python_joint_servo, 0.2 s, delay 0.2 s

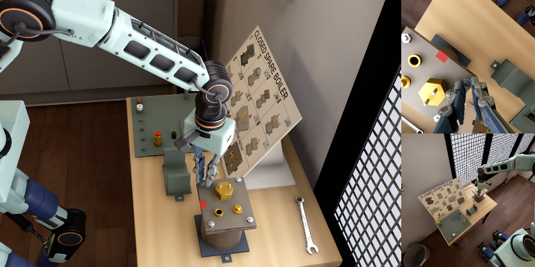R joints 27 38 28 94 -20 54 131, 553 -63 939, 0 0 -100, -85 53 0, 12. Torso joints 360. Base. Camera 458 -718 1735, 8 71 -70, 100 -7 5
arm.servo_j([0.464, 0.656, 0.481, 1.638, -0.357, 0.938, 2.279])
arm.gripper.move(0.012)
torso.move(0.360)
base.move(0.000, 0.000, 0.000)

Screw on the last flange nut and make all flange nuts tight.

arm.servo_j([0.459, 0.657, 0.475, 1.635, -0.354, 0.937, 2.296])
arm.gripper.move(0.022)
